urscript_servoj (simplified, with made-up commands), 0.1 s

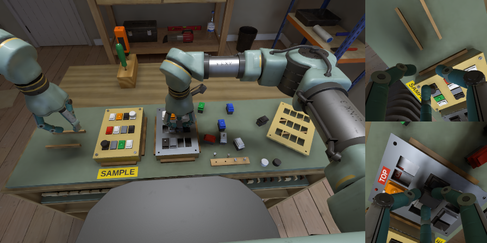R joints 85 16 -93 99 -131 103 50, 481 -19 86, 6 0 -100, -100 -1 -6, 23, tips 0 -19 146, 17 9 145, -19 10 145. L joints 97 61 -98 112 -121 105 18, 446 325 148, 0 0 -100, 100 -1 0, 37, tips 0 27 146, 23 -14 147, -23 -14 147. Torso joints 329. Base. Head -4 52. Camera 101 -3 581, 61 -4 -79, -7 -100 0
right: servoj([1.4840, 0.2870, -1.6270, 1.7221, -2.2906, 1.8032, 0.8715])
right: rq_move(213)
right: set_thumb([0.000, -0.019, 0.146])
right: set_index([0.017, 0.009, 0.145])
right: set_middle([-0.019, 0.010, 0.145])
left: servoj([1.6959, 1.0638, -1.7089, 1.9608, -2.1069, 1.8329, 0.3066])
left: rq_move(188)
left: set_thumb([0.000, 0.027, 0.146])
left: set_index([0.023, -0.014, 0.147])
left: set_middle([-0.023, -0.014, 0.147])
set_torso([0.329])
set_base([0.000, 0.000, 0.0000])
set_head([-0.0671, 0.9094])

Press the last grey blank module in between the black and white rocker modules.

right: servoj([1.4832, 0.2871, -1.6270, 1.7225, -2.2912, 1.8033, 0.8719])
right: rq_move(199)
right: set_thumb([0.000, -0.020, 0.146])
right: set_index([0.020, 0.012, 0.146])
right: set_middle([-0.023, 0.013, 0.146])
left: set_thumb([0.000, 0.026, 0.146])
left: set_index([0.022, -0.013, 0.146])
left: set_middle([-0.023, -0.013, 0.146])
set_base([0.000, 0.000, -0.0003])
